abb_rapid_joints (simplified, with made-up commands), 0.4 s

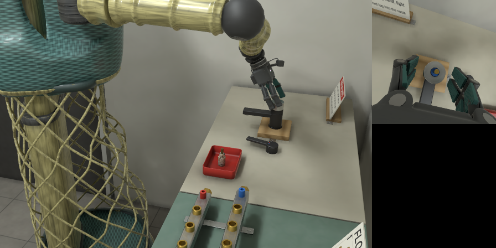R joints 93 36 62 109 52 74 112, 762 -151 133, 44 -23 -87, -45 -89 1, 78. Torso joints 848. Base. Camera 202 -1614 842, 12 87 -47, 99 -14 0
MoveAbsJ [92.5,36.0,61.7,109.4,52.0,73.6,112.2], v10, fine, tool0;
g_MoveTo 77.9;
Set_torso [847.5];
Set_base [0.0,0.0,0.0];

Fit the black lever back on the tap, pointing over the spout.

MoveAbsJ [95.3,38.3,62.1,115.2,53.4,76.8,114.1], v150, fine, tool0;
